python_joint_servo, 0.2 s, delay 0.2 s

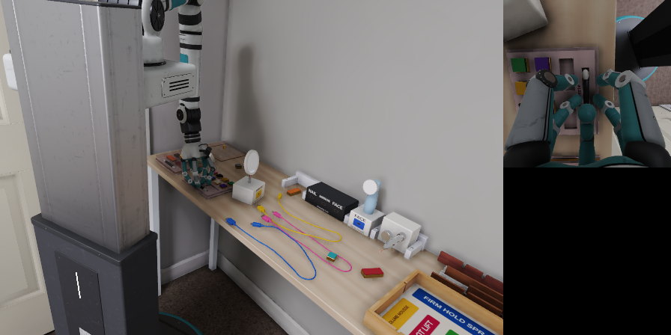R joints -16 71 110 125 -18 149, 387 28 29, -13 -30 -94, -23 94 -27, 34, tips 0 -36 147, 35 -11 147, 11 14 148, 12 -17 93, -17 -5 147. Torso joints 930. Base. Camera -567 -613 625, 83 38 -42, 45 -89 9
arm.servo_j([-0.278, 1.246, 1.928, 2.190, -0.313, 2.594])
arm.gripper.move(0.034)
arm.move_thumb(0.000, -0.036, 0.147)
arm.move_index(0.035, -0.011, 0.147)
arm.move_middle(0.011, 0.014, 0.148)
arm.move_ring(0.012, -0.017, 0.093)
arm.move_little(-0.017, -0.005, 0.147)
torso.move(0.930)
base.move(0.000, 0.000, 0.000)

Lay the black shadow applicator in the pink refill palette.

arm.servo_j([-0.279, 1.241, 1.931, 2.191, -0.314, 2.594])
arm.gripper.move(0.033)
arm.move_index(0.034, -0.011, 0.147)
arm.move_middle(0.009, 0.014, 0.146)
arm.move_ring(0.012, -0.017, 0.094)
arm.move_little(-0.018, -0.005, 0.147)
